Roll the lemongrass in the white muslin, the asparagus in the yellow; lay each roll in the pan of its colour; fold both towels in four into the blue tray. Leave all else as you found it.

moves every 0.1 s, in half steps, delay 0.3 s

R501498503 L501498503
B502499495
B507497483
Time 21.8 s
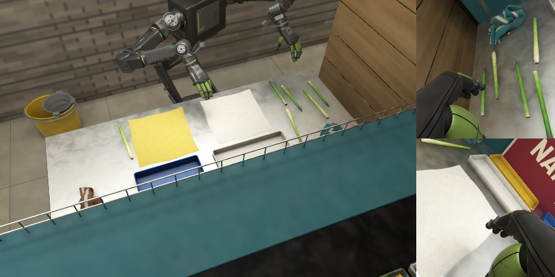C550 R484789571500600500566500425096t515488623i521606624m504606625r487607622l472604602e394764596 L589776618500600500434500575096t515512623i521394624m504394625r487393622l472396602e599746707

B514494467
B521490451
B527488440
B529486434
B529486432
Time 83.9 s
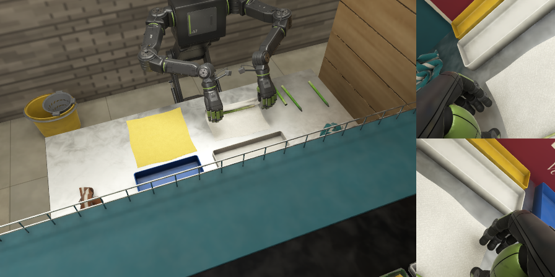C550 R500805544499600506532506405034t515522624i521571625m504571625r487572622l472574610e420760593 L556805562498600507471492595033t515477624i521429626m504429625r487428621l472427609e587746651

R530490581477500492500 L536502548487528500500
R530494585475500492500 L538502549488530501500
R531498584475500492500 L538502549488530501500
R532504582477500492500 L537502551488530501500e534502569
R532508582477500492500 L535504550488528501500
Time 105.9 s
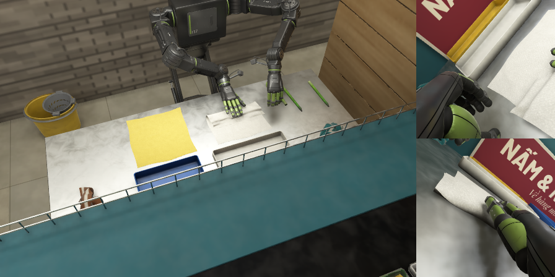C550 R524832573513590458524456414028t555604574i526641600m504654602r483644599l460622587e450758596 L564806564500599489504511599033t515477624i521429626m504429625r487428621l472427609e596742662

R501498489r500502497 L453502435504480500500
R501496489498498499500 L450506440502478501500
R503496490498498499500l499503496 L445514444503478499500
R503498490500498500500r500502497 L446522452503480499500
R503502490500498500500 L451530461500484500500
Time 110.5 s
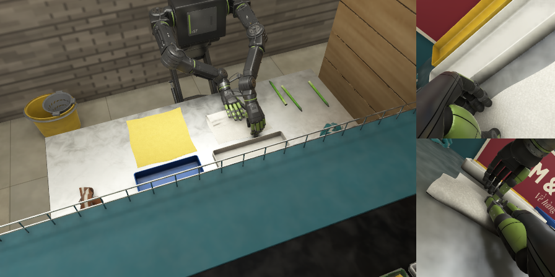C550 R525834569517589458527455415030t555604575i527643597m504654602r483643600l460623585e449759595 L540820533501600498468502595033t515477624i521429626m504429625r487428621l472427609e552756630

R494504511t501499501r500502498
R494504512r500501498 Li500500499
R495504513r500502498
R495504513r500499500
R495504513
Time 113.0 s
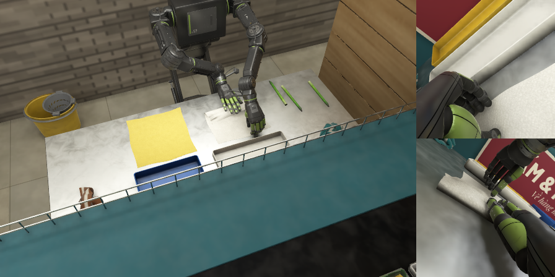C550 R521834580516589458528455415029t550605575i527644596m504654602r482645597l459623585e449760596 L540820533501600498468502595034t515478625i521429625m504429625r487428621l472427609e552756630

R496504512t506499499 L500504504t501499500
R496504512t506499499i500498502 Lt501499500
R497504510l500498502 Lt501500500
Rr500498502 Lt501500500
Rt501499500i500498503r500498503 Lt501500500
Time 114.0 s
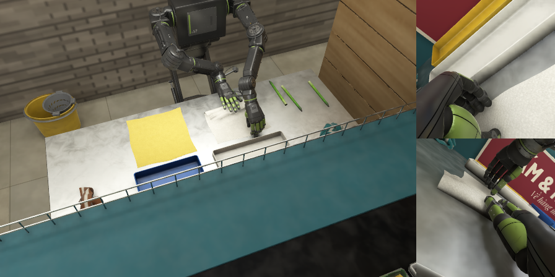C550 R520834583516589457527455415031t556603574i527645596m504654602r482646596l460623585e449761596 L540820533501600498468502595034t515478624i521429625m504429625r487428621l472427609e552756630

L498504504t501499500
Rr500497503 Lt501499500
R497498505i500497503 L503502504t501499500
R496484503504498502500l500499502 L504494505
R494462499503498504500 L509484509
R490438493503500504500i500501500r500500501l500501500 L516470513
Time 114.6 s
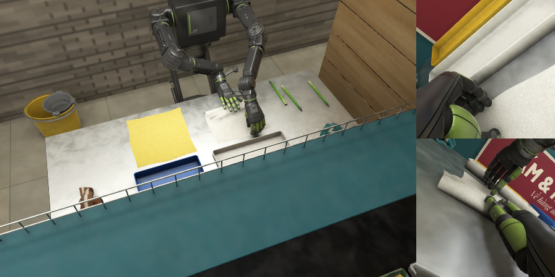C550 R520834583516589457527454415030t556604574i527644596m504654602r483645597l460623585e449761596 L540820533501600498468502595034t515477624i521429625m504429625r487428621l472427609e552756630

R481430484506500505500i500502498r500502498l500501499 L523468516t500501500
R468438470509500505500 L529478522
R459448458512500504500i500501499 L535490523
R451458452513500505500l500499500 L537496524
R449460451513500505500l500499500 L537498524
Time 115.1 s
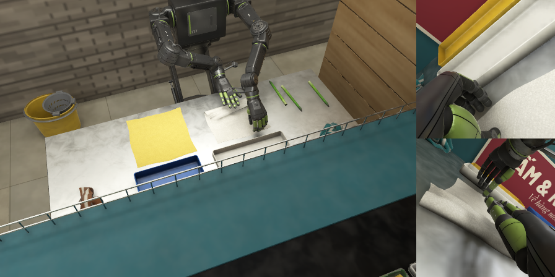C550 R517822580513591461530459414029t556604574i527643598m504654602r483644598l460622586e441748594 L544815535501600497468503595033t515477624i521429625m504429625r487428621l472427609e560751633

R449460451513500505500l499502497 L537498524
R455464456512500504500 L534498522
R467474467509500505500l499504495 L526496516
R479482480505500503500 L517498511
R490492493
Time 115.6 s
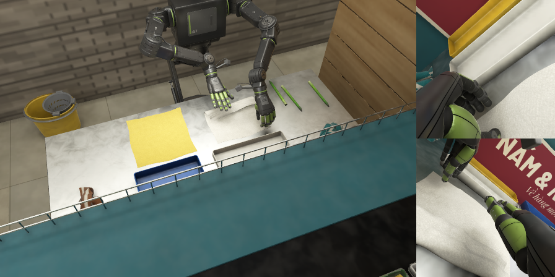C550 R505812568510595472531470410030t556604574i527644597m504654602r483645597l461619590e425739594 L553815540501600498468503595034t515478624i521429625m504429625r487428621l472427609e568748637

R496496498500500500500
hold
hold
Rt502499501i500499501
Rt517484510i498491509m500494505r500499502
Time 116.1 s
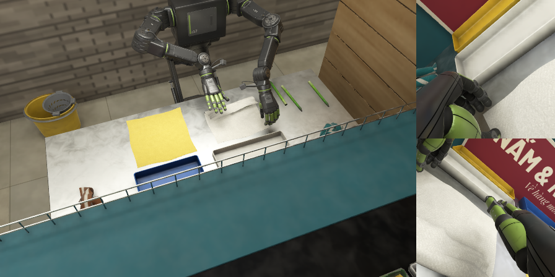C550 R500808563508597477532475408030t556604574i527644597m504654602r483645597l460620588e418735596 L557815543501600498468503595034t515478624i521429625m504429625r487428621l472427609e572748639

Rt521456528i496479519m500483514r501490510l501501499
Rt502428543i495470522m500468519r503484514l505494506
Rt461412540i496478515m500468516r504474518l508489510
Rt442427521i498483509m500472509r503479512l509488510
Rt458458504r502484508l506492506
Rt482481497r501489504
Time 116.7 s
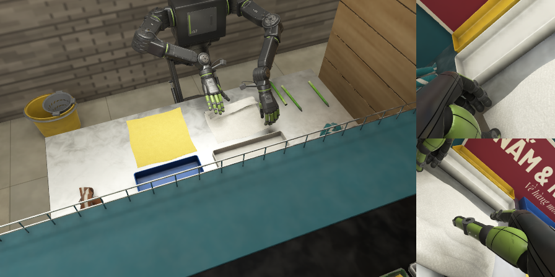C550 R500808563508597476532475408061t572547611i522618619m504627620r485631610l464615594e418735596 L557815543501600498468502595034t515478624i521429625m504429625r487428621l472427609e572748639

Rt491493498
Rt494498500i500498501m500498500r500494501l501499501
R500498496r500497500l501498501
R502498488502500501500t498503501i500496501m500496500r500496500l501497502
R503498481504500502500t499506502i500494502m500499500
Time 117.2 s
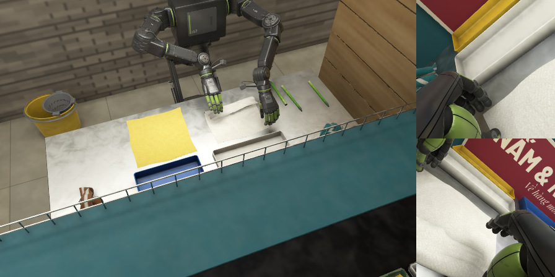C550 R500808563508597476532475408096t518488623i521606624m504606626r487608622l471604602e418735596 L557815543501600498468502595034t515478624i521429625m504429625r487428621l472427609e572748639

R504498475504500500500t500503501i500496501m499498500r500497500l500500501
R504498471504500502500t500504501i500497500m499496500r500496500l500497501
R503498468504500502500t500504500r500495500l500496502
R504498466505500503500i500503499m500496500r500495500l500497502e513496500
R504498466506500501500t500502499i500500498m500496499r500495500l500497501e513496500
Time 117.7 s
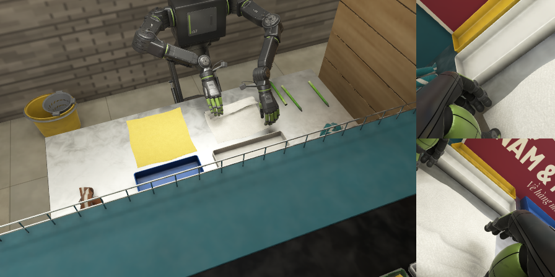C550 R500809558507598479532478408093t515493625i521598626m504603626r488602622l472601604e418736595 L557815543501600498468503595034t515478624i521429625m504429625r487428621l472427609e572748639

R504498466504500500500t500503500i500498498m500496500r500495500
R504498466504500502500t500504500i500501499m500495500r500495500l500498501
R504500466505500503500t500505500i500510499m500495500r500495500l500497502
R504498466506500501500t500508500m500495500r500495500l500494502
R504498466504500500500t500504500m500495500r500495500
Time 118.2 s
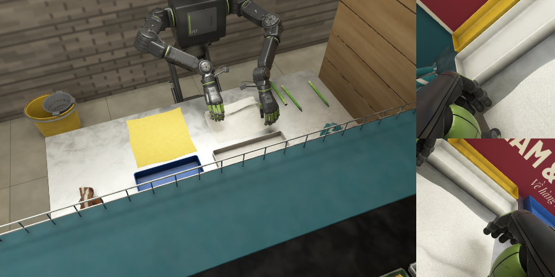C550 R502809549506599484532483407081t515498625i521593626m504596625r488594622l473594607e421735595 L557815543501600498468503595034t515478624i521429625m504429625r487428621l472427609e572748639

R504496466504502502500t500504500m500495500r500495500l500494501
R504498466504502502500t500504500m500495500r500495500
R504498466505500503500t500508500i500501500m500495500r500495500l500496500
R504500466505500503500t500503500m500495500r500495500l500497500
R504498466504500500500t500507500m500495500r500495500l500497500
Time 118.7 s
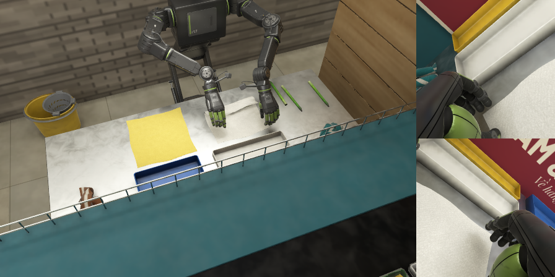C550 R503809539504599489532488406074t515506625i521603625m504588625r488586621l473586610e425737595 L557815542501600498468503595034t515478624i521429625m504429625r487428621l472427609e572748639

R504504466504500500500t500503500m500495500r500495500l500497500
R504508466504500502500t500507500m500495500r500495500l500497500
R508514472504500502500t500503500m500495500r500495500l500497500
R508518477t500503500m500495500r500495500l500497500
R506520480t500503500m500495500l500497500
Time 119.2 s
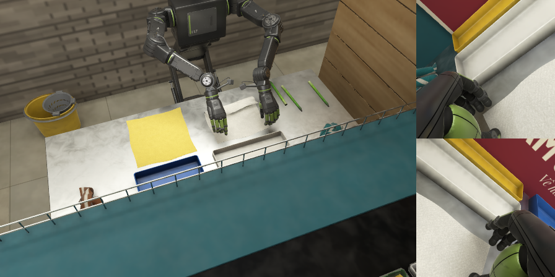C550 R504810528502600495532494405061t515515625i521604625m504579625r488577622l473580610e432742594 L557815542501600498468503595034t515478624i521429625m504429625r487428621l472427609e572748639

R505518487500500500500m500495500l500497500
R503512495t500503500m500497500l500496500
Rt500501500i500497501m500499500r500510500l500508500
Rt500509498i500492502m500498499r500509500l500508500 L500498504
Rt500502500i500489500m501500500r500497500l500498499
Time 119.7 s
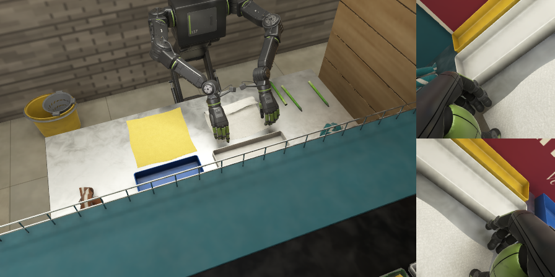C550 R506815524501600496532496405053t515520625i521604625m504572625r488572622l473576610e437747593 L557815542501600498468502595034t515478624i521429625m504429625r487428621l472427609e572748639

Ri500490499m500501500r500495500l500492499
Ri500493499m500501501r500495500l500497500 L499498502
Ri500489500r500497500l500498500
Ri500488500
Ri500489500
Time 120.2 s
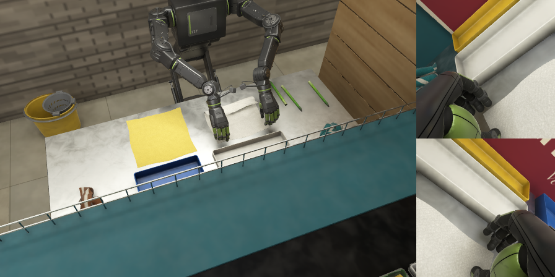C550 R506815523501600496532496405043t515523624i521591625m504571625r488574622l472575609e437747593 L557815543501600498468503595034t515478624i521429625m504429625r487428621l472427609e572748639

Rt500501500i500492500
R499502502t501512498i500497500m500497499 L499502502
R497508501t500501500i500498500m500499500 L499510502
R498516499t499497500i500496500 L499518502
R496518498m500501500 L499518502
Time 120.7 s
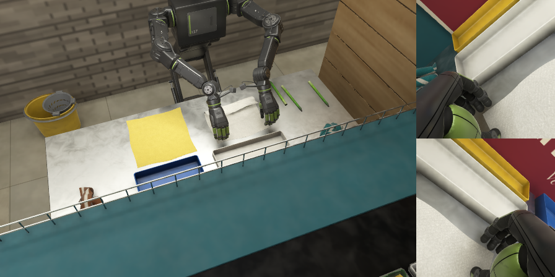C550 R506815523501600496532496405035t515523625i521575626m504571626r488571622l472574609e437747593 L557815543501600498468503595034t515478624i521429625m504429625r487428621l472427609e572748639

R498512499t500497500 L499514502
Rt500499500
hold
R498498504 L500496504
hold
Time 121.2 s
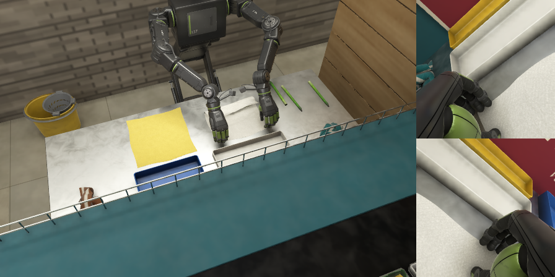C550 R505819522501600496532496405033t515523624i521571625m504570625r488571622l472574609e438750593 L557820542501600498468502595034t515478624i521429625m504429625r487428621l472427609e571750638

hold
R499500502 L499500502
R499504502 L499502502
R498506504 L499506502
R498508504 L499506502
L499508502
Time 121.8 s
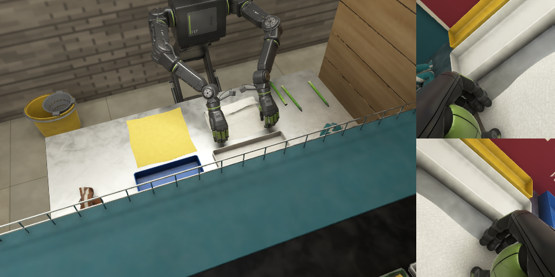C550 R505819522501600496532496405033t515523624i521571625m504571625r488571622l472574609e438750593 L558820542501600498468503595034t515478624i521429625m504429625r487428621l472427609e571751638

L499510502
R499510502 Lt500499500
hold
Rt500499501
hold
